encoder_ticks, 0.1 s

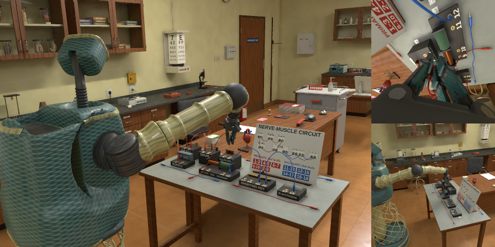R joints 111 21 52 70 -54 -51 -15, 974 -64 227, 22 26 -94, -77 64 0, 10. Torso joints 679. Base. Camera -622 -1145 817, 72 65 -24, 66 -75 -4
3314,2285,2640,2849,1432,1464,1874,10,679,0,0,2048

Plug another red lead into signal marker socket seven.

3291,2273,2636,2856,1410,1595,1944,0,679,0,0,2048
